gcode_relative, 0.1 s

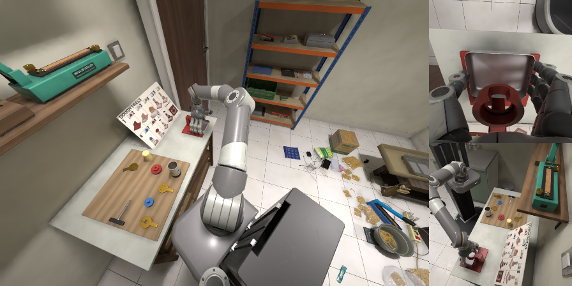R 628 -373 848, -1 0 -100, -45 89 0, 126, tips 0 -78 176, 30 71 178, 0 71 178, -30 72 178. Base. Camera -6 103 1627, 44 -43 -79, -71 -71 0

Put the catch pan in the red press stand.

G91 G1 X4.4 Y2.6 Z-0.4 A0.0 B0.0 C0.0 S111.2
